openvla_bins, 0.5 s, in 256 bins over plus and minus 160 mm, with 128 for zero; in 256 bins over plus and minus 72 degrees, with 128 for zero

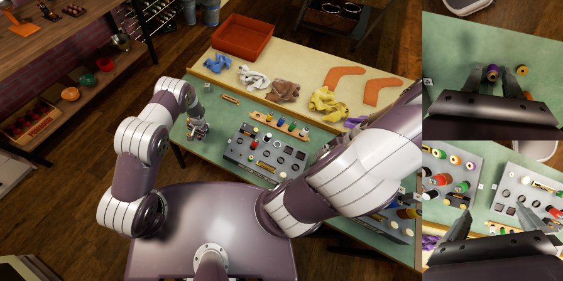R 454 65 672, 1 46 89, -100 0 1, 94. L -65 -21 953, 0 47 88, -87 -43 23, 44. Base. Head 0 62. Camera 863, 0 -47 -88

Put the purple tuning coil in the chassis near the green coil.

128 128 128 128 128 128 255 129 129 130 128 127 127 10 128 128 128 128 128
